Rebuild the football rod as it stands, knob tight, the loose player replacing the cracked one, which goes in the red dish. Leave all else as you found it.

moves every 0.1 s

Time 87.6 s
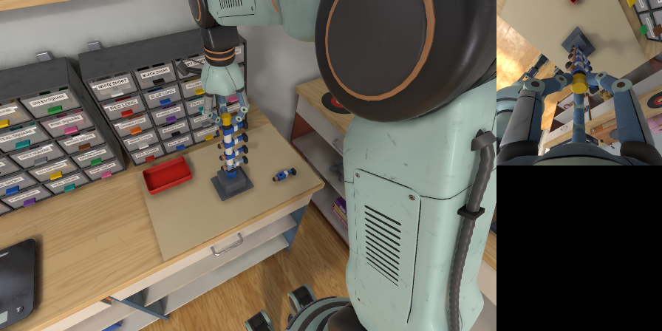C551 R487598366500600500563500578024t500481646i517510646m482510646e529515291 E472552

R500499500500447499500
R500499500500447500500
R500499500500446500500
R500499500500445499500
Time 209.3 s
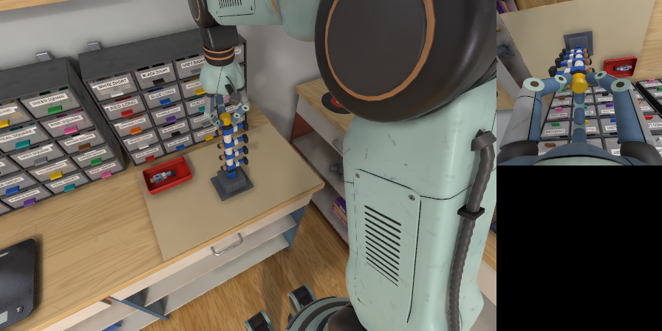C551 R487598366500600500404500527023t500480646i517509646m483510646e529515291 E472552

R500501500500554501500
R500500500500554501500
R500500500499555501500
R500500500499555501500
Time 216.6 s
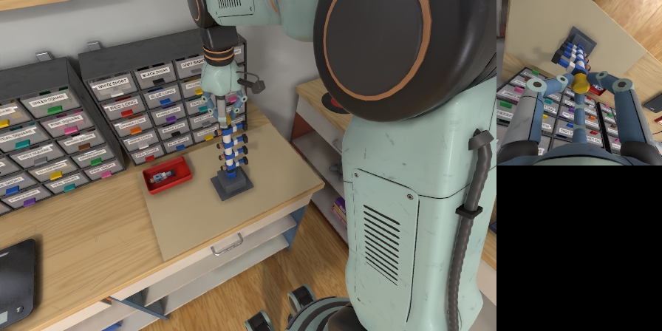C551 R487598366500600500409500459024t500482646i518511646m483511646e529515291 E472552

R500499500500554500500
R500500500500554500500
R500500500500554501500
R500499500500554501500
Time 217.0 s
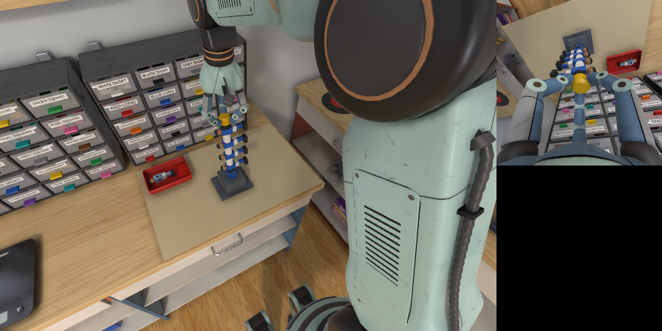C551 R487598366500600500408500538024t500482646i518511646m483511646e529515291 E472552

R500499500499554501500
R500500500500553501500
R500500500500553500500
R500499500500554500500
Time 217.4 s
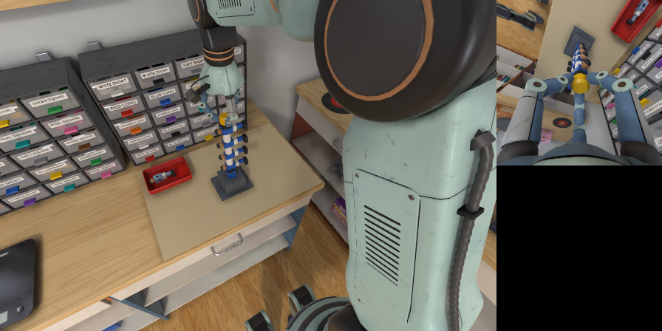C551 R487598366500600500464500593024t500482646i518511646m483511646e528515291 E472552

R500499500500554501500
R500500500500554501500
R500500500500554501500
R500499500500553501500
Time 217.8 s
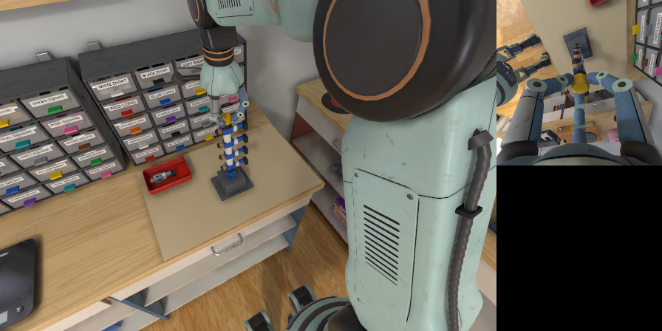C551 R487598366500600500545500589024t500482646i518511646m483511646e528515291 E472552

R500499500500553501500
R500500500500554500500
R500499500500553500500
R500499500500554501500
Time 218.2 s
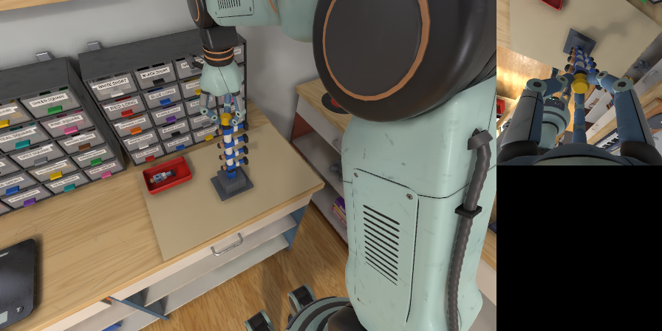C551 R487598366500600500596500529024t500482646i518511646m483511646e528515291 E472552

R500499500500554501500
R500499500500554500500
R500500500500552500500
R500500500500545501500
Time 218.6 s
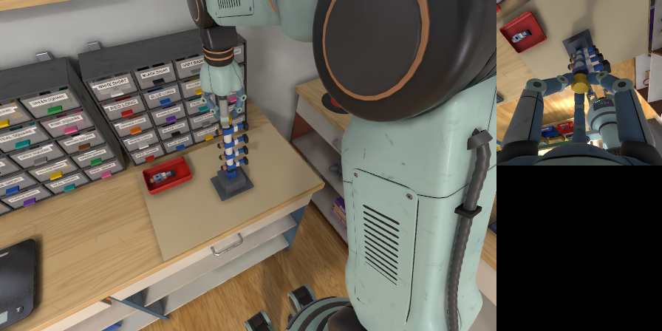C551 R487598366500600500587500450024t500482646i518511646m483511646e528515291 E472552

R500499499500534501500
R500499499500519500500t500511495i486491493m513492494
R500499500500506500500t500509496i489493494m510494495
hold
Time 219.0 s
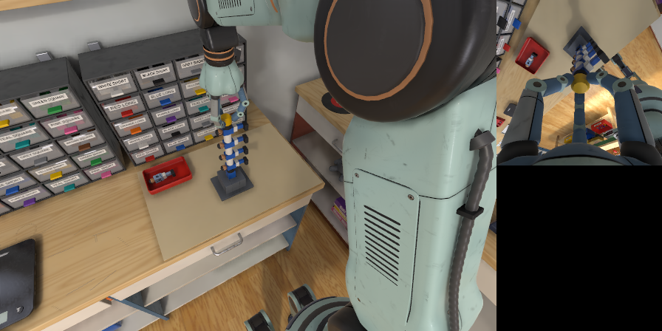C551 R487598366500600500566500425024t500482646i518511646m483511646e529515291 E472552

hold
Rt500507497i491495496m508495496
R500500500500497500500t500502499i497498499m503498499
R500500500500485499500t500499500i501500500m499500500
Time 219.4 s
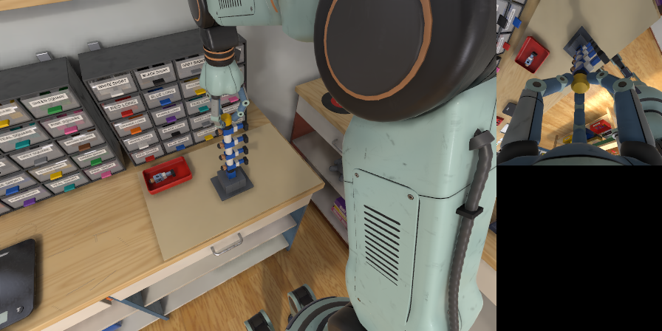C551 R487598366500600500570500429025t500481647i519511646m482511646e528515291 E472552

R500499499500472499500t500497500i503501500m497502500
R500500500500460500500t500495500i505502500m496503500
R500500500500451500500t500492500i506503500m494504500
R500500500500448500500t500494500i503502500m497502500
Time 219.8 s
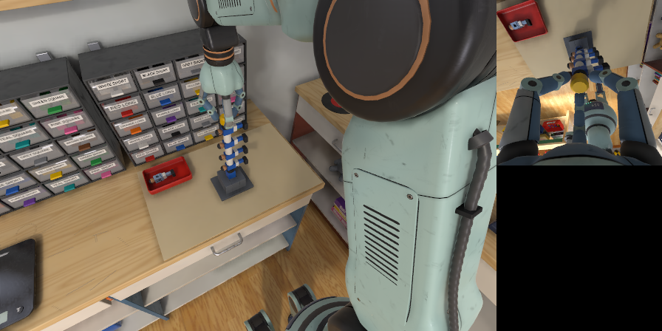C551 R487598366500600500599500485037t500474647i524513646m477514646e528515291 E472552

R500500500500446499500
R500500500500445499500
R500500500500446500500
R500500500500446500500
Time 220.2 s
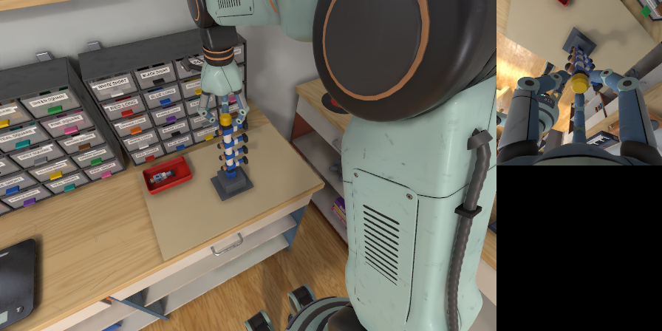C551 R487598366500600500578500562039t500472647i524514646m476514646e528515291 E472552

R500500500500446500500
R500500500500446500500
R500500500501447500500
R500500500501447499500
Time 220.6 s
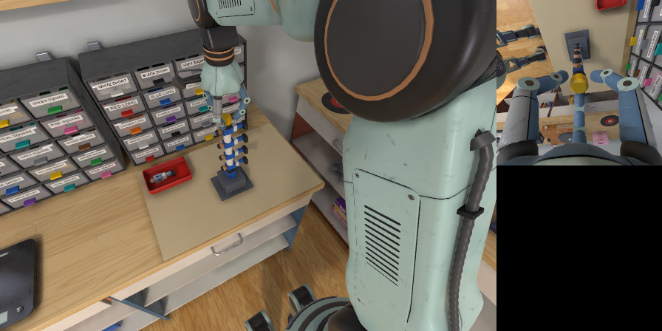C551 R487598366500600500508500600039t500472647i524514646m476514646e528515291 E472552

R500500500500446499500
R500500500500446499500
R500500500500446500500
R500500500500446500500
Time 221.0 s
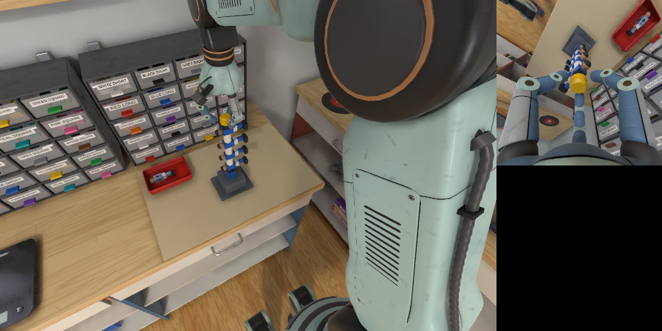C551 R487598366500600500433500574039t500472647i524514646m476514646e528515291 E472552

R500500500500446499500
R500500500500446499500
R500500500500446499500
R500500500500446500500
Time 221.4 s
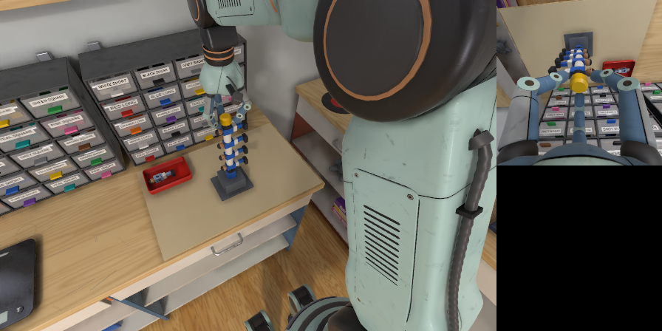C551 R487598366500600500400500501039t500472647i524514646m476514646e528515291 E472552

R500500500500446500500
R500500500501446500500
R500500500501446499500
R500500500500446499500
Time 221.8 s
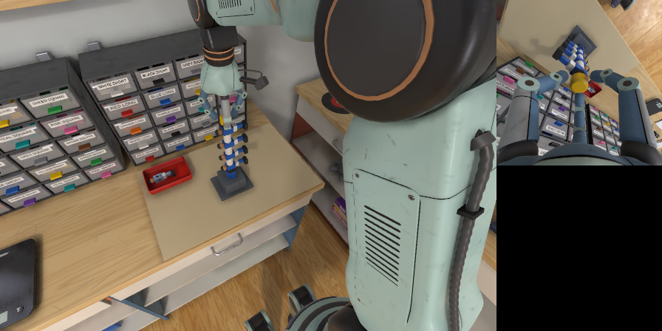C551 R487598366500600500432500427039t500472647i524514646m476514646e528515291 E472552

R500500500500446499500
R500500500500446500500
R500500500500448500500
R500500500501456500500
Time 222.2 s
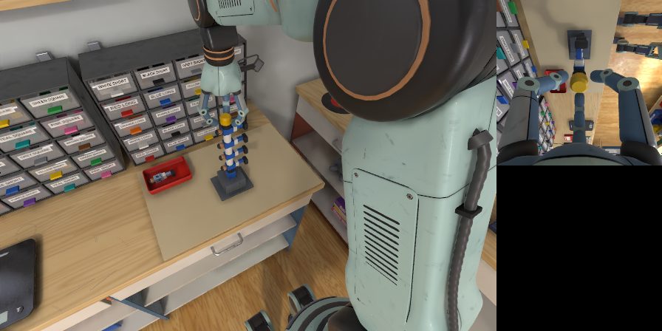C551 R487598366500600500504500400039t500472647i524514646m476514646e528515291 E472552

R500500500501466500500
R500500500500481500500
hold
hold
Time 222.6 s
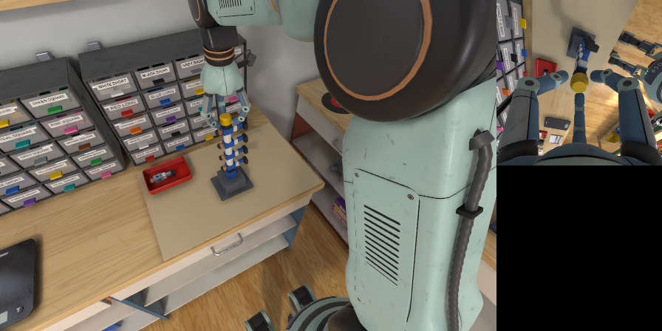C551 R487598366500600500528500404039t500472647i524514646m476514646e528515291 E472552

hold
Rt500505500i496498500m503497500
hold
R500500500500502500500t500505500i496498500m503498500
R500500500500505500500t500505500i496498500m504498500
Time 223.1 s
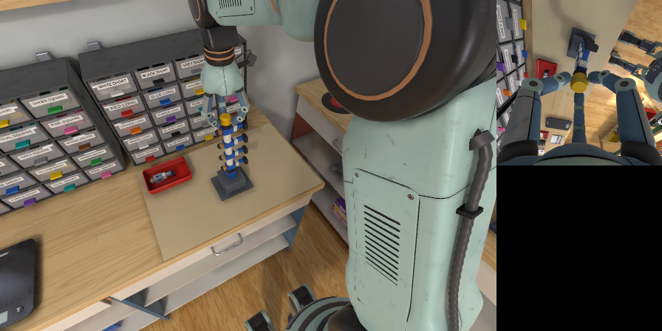C551 R487598366500600500526500403031t500478647i521512646m479512646e528515291 E472552

R500500500500515500500t500505500i496498500m504498500
R500500500500528500500t500505500i496497500m504498500
R500500500500541500500t500499500i500500499m501499500
R500500500500549500500t500505497i493496496m505496497
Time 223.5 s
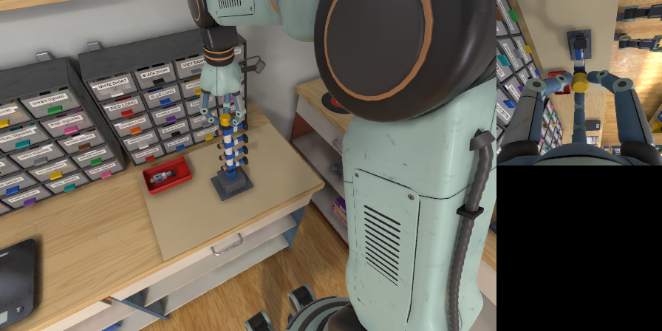C551 R487598366500600500478500403028t500479647i520511647m482511647e528515291 E472552

R500500500500553501500t500511495i486493493m511493494
R500500500499554501500t500515493i482491491m515490491
R500500499499553500500m515491492
R500500500500553500500t500513494i483492492
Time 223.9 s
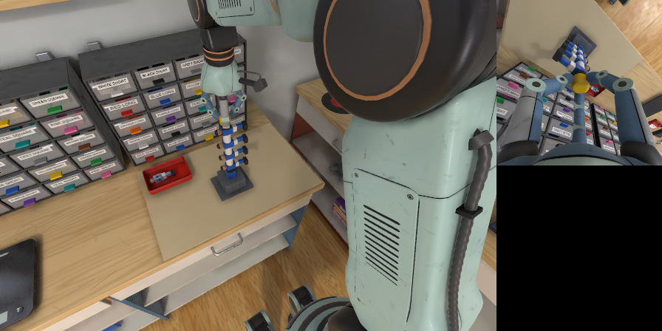C551 R487598366500600500414500449024t500481646i519510646m483511646e528515291 E472552

R500500500500554501500m514490492
R500499500500554501500
R500499500499554500500
R500500500499553500500
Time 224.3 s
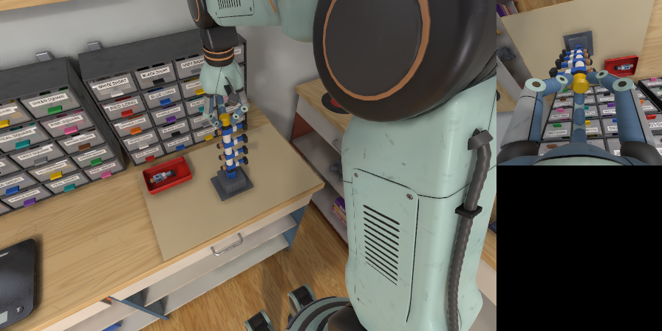C551 R487598366500600500404500529024t500481646i519510646m483511646e528515291 E472552

R500500500500553501500
R500499500500553501500
R500499500500554501500
R499500500500554500500i483493492
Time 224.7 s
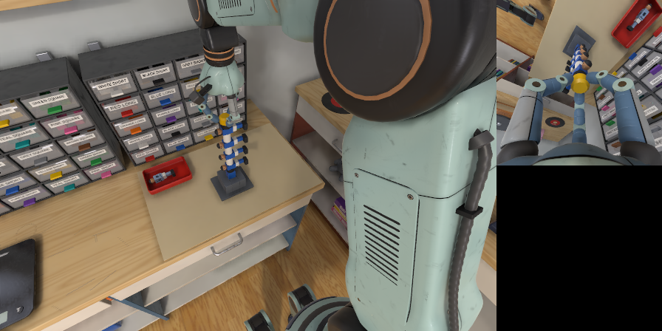C551 R487598366500600500456500590024t500481646i519510646m483511646e528515291 E472552

R500500500500553500500
R500500500500553501500
R500500500500553501500
R500499500500554501500
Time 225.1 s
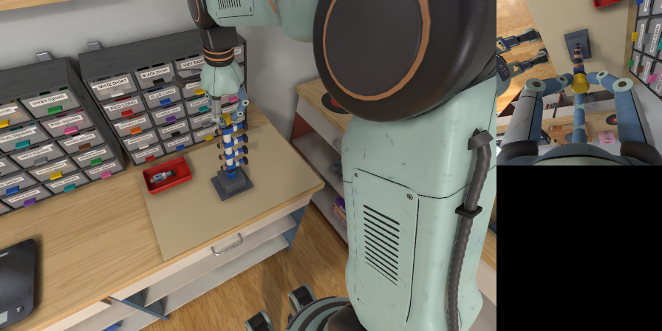C551 R487598366500600500534500594024t500481646i519510646m483511646e528515291 E472552

R500499500500554500500
R500500500500554500500
R500500500500554501500
R500499500500553501500
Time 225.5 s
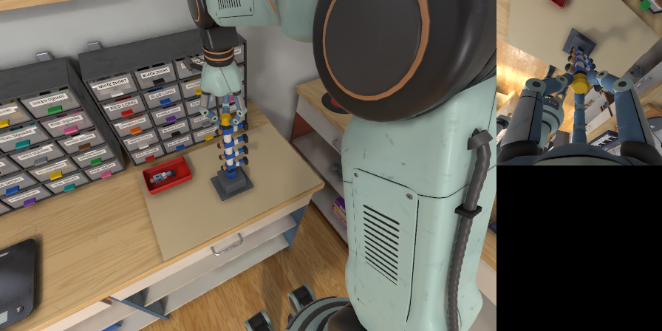C551 R487598366500600500592500538024t500481646i519510646m483510646e528515291 E472552

R500499500500553500500
R500500500500554500500
R500500500500553501500
R500499499500552501500
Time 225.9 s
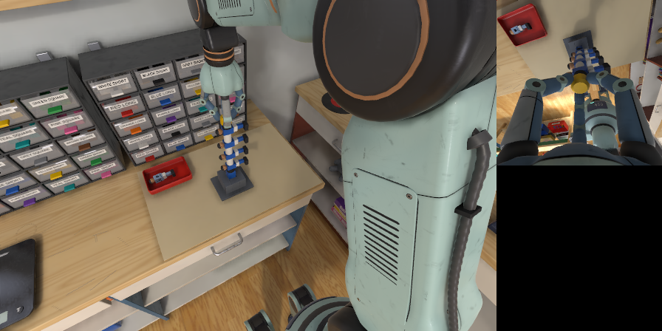C551 R487598366500600500591500459024t500481646i519510646m483510646e528515291 E472552

R500499499500545500500
R500500500500534500500i482493492m514489492
R500500500500519500500t500510496i485495494m511490494
R500499500500507500500t500508496i487496495m509492495
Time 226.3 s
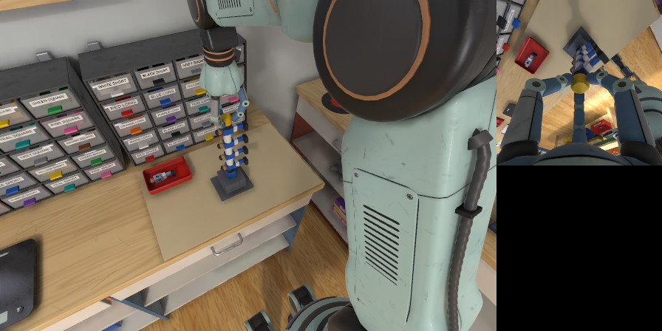C551 R487598366500600500566500425024t500481646i518511646m482510646e528515291 E472552

hold
Rm510493495
Rt500507497i491497496m508494496
R500500500500499500500t500502499i497499499m503498499
R500500500500497500500t500499500i501500500m499500500
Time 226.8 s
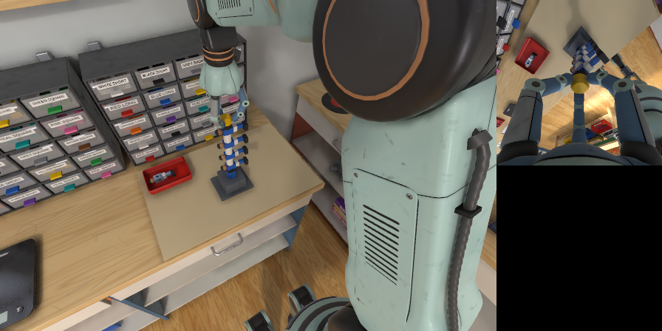C551 R487598366500600500567500426026t500480646i519511646m481510646e528515291 E472552

R500500500500486500500t500497500i503502500m497502500
R500500500500472500500t500495500i504503500m496502500
R500500500500459500500t500493500i505503500m495504500
R500500500500451500500i503501500m497502500
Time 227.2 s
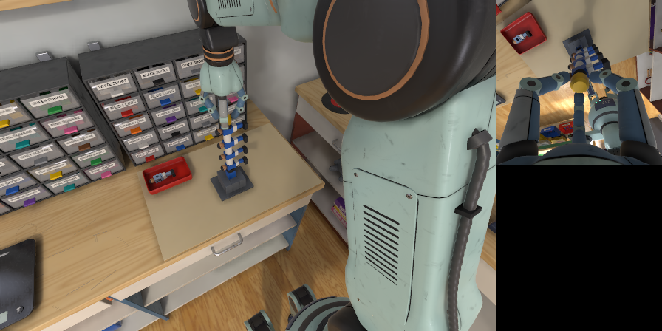C551 R487598366500600500594500466037t500474646i523514646m477513646e528515291 E472552

R500500500500448500500t500497500
R500500500500446499500
R500500500501446499500
R500500500500446500500
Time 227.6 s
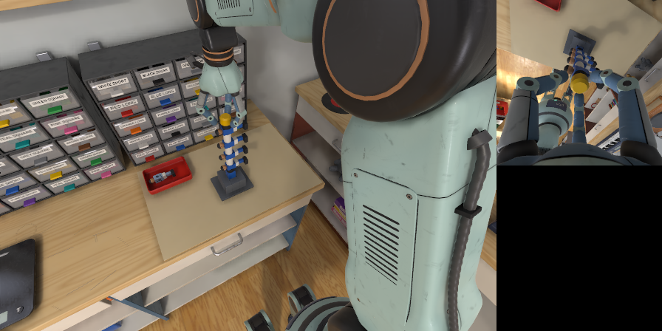C551 R487598366500600500589500546039t500472646i524514646m476513646e528515291 E472552

R500500500500446500500
R500500500500447500500
R500500500500446499500
R500500500500446499500
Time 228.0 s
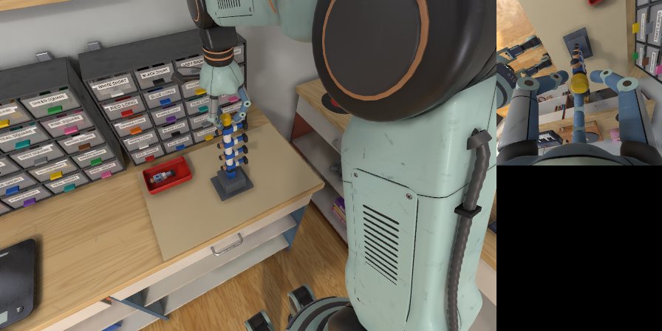C551 R487598366501600500527500596039t500472646i524514646m476513646e528515291 E472552

R500500500500446500500
R500500500500447500500
R500500500500446500500
R500500500500446500500
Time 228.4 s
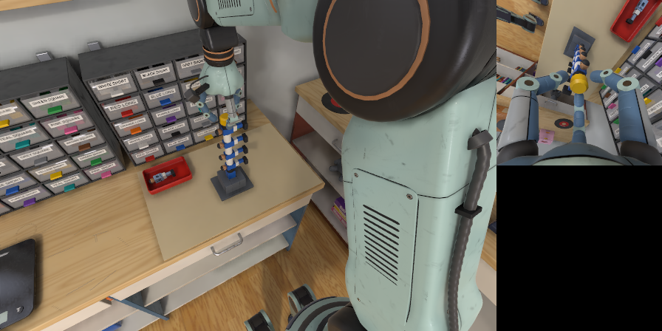C551 R487598366500600500449500586039t500472646i524514646m476513646e528515291 E472552

R500500500501447499500
R500500500501446499500
R500500500500446499500
R500500500500446499500
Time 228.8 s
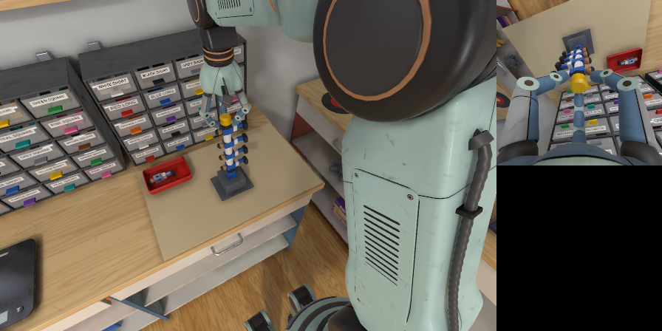C551 R487598366500600500402500521039t500472646i524514646m476513646e528515291 E472552

R500500500500446500500
R500500500500446500500
R500500500500446499500
R500500500500446499500
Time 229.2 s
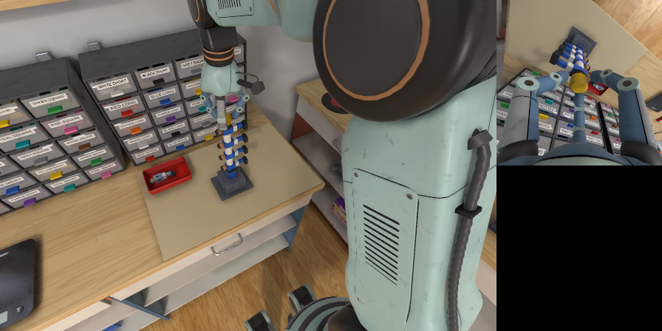C551 R487598366500600500418500443039t500472646i524514646m476513646e528515291 E472552

R500500500500447500500
R500500500500445500500
R500500500501446500500
R500500500501448500500
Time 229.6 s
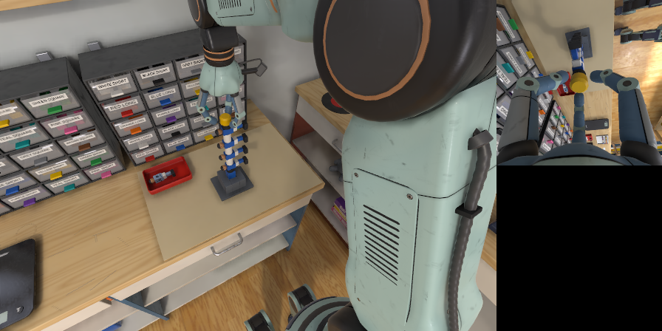C551 R487598366499600500486500401039t500472646i524514646m476513646e528515291 E472552

R500500500500455499500
R500500500500466499500
R500500500500481500500
hold
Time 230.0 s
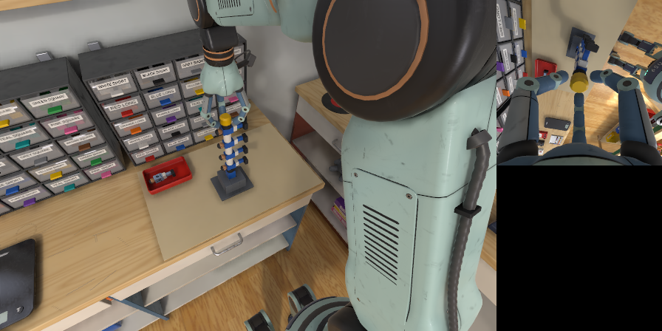C551 R487598366500600500528500404039t500472646i524514646m476513646e528515291 E472552

hold
hold
Rt500504500i496498500m504498500
hold
R500500500500502500500t500504500i496498500
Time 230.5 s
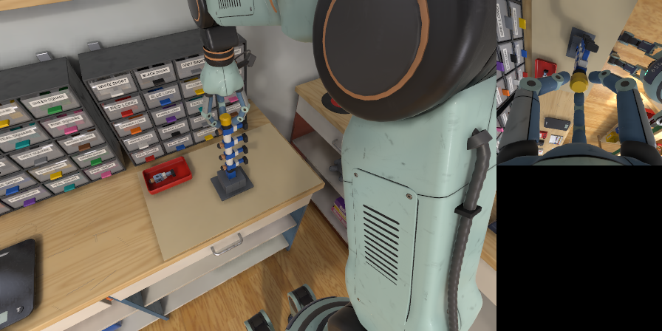C551 R487598366500600500528500404032t500476646i521512646m479512646e528515291 E472552

R500500500500505500500t500504500i496497500m504498500
R500500500500516500500t500504500i496497500m504498500
R500500500500528500500t500504500i496497500
R500500500500540500500t500499500i500501500m501499500
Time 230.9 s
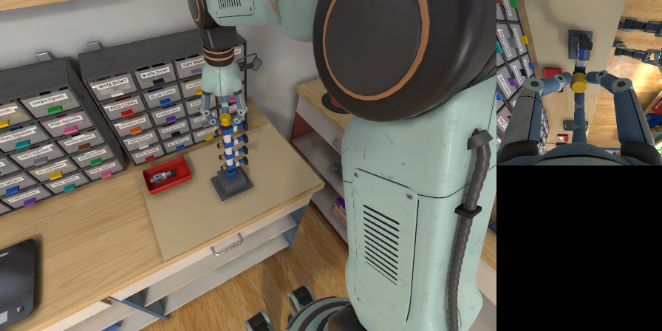C551 R487598366500600500496500400027t500479647i519510647m482511647e528515291 E472552

R500500500500549501500t500504498i493497497m505496497
R500500500500552501500t500509496i487494494m511492494
R500500500500554500500t500514494i482491491m515490492
R500500500500553500500
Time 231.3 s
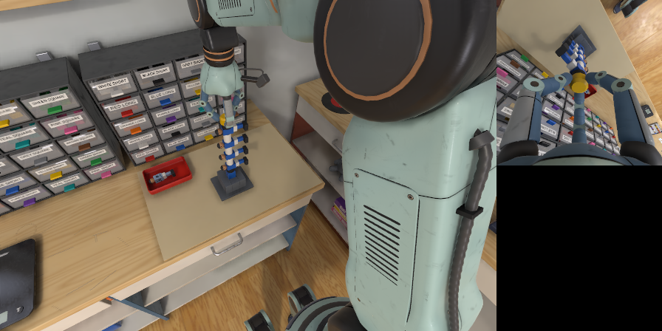C551 R487598366500600500426500433024t500479646i517509646m483510646e528515291 E472552

R500500500500554501500
R500500499499554501500i484492492
R500500499499554501500
R500500500500554500500
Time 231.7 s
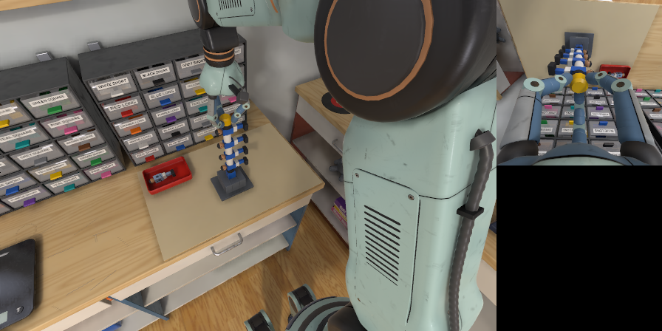C551 R487598366500600500400500508024t500480646i517510646m483510646e528515291 E472552

R500500500500554500500
R500500500500554501500
R500500500500553501500
R500500500499553501500
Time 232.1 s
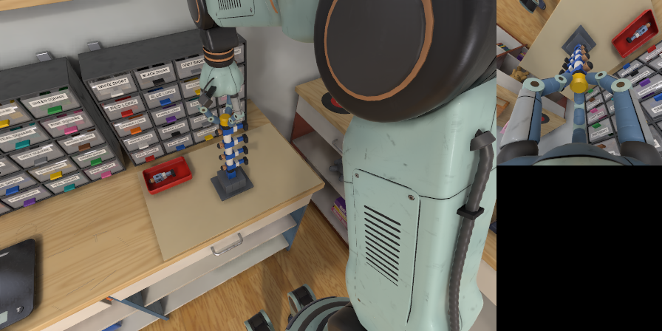C551 R487598366500600500438500579024t500480646i517510646m483510646e528515291 E472552

R500500500499554501500
R500500500500554500500
R500500500500554500500
R499500500500554501500
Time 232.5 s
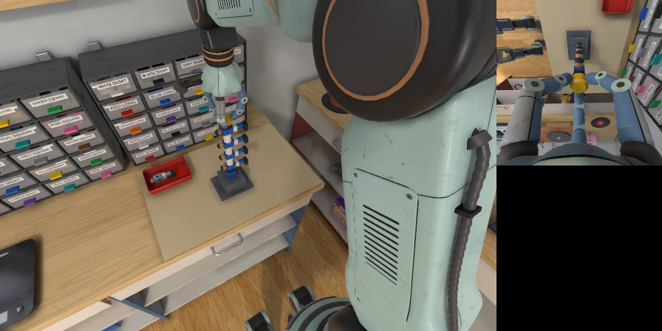C551 R487598366500600500515500599024t500480646i517510646m483510646e528515291 E472552

R500500500500553501500
R500500500500554501500
R500500500500554500500
R500500500500554500500
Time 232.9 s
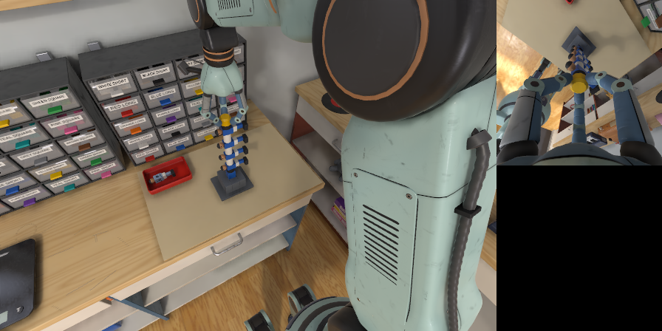C551 R487598366501600500583500556024t500480646i517510646m483510646e528515291 E472552

R500500500500553501500
R500500500500554501500
R500500500500553500500
R500500500500554500500
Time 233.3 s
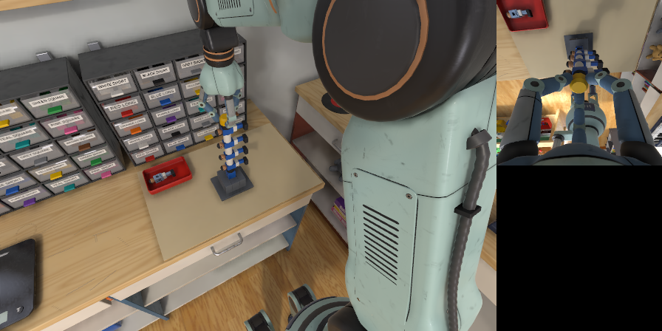C551 R487599366500600500598500478024t500480646i517510646m483510646e528515291 E472552

R499500500500552501500
R500500500500544501500
R500500500500534500500
R500500500500519500500t500510496i487493493m511491494
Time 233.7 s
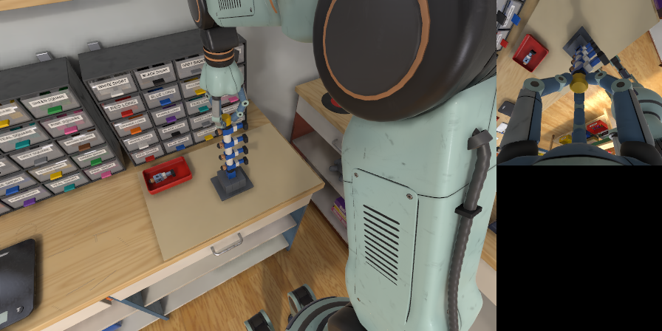C551 R487599366500600500568500427024t500480646i517510646m483510646e528515291 E472552

Rt500508497i490494495m509493496
hold
hold
Rt500504499i495497498m505497498
R500500500500497500500t500501500i499500500m501500500
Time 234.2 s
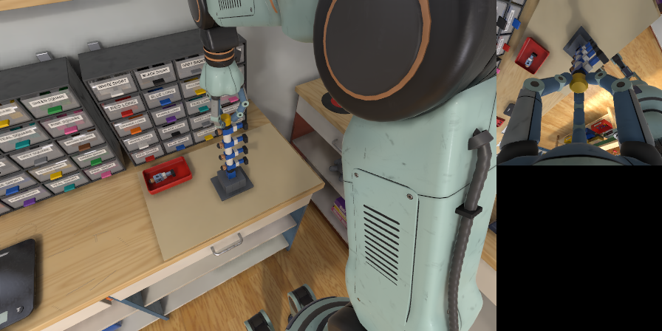C551 R487598366500600500567500426025t500479647i517510646m482510646e528515291 E472552

R500500500500486500500t500498500i502501500m498501500
R500500500500473500500t500496500i503502500m496502500
R500500500500460499500t500494500i506503500m495503500
R500500500500451499500t500495500
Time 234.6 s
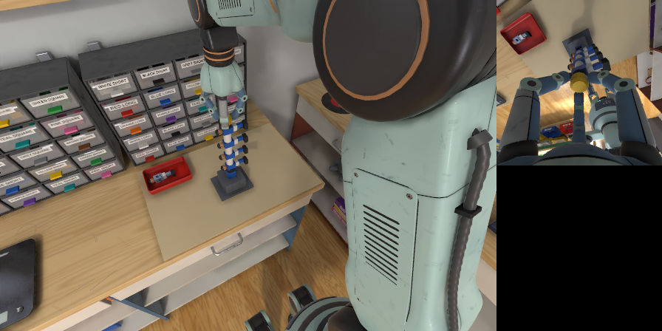C551 R487598366500600500594500465034t500474647i521513647m478512646e528515291 E472552

R499500500500447500500m497502500
R500500500500445500500t500499500
R500500500501446500500
R500500500501446500500
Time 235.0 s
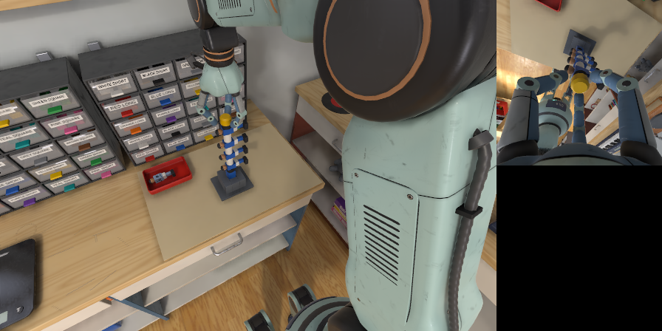C551 R487598366500600500589500545039t500472647i524514647m476513646e528515291 E472552

R500500500500447499500
R500500500500446499500
R500500500500446500500
R500500500500446500500
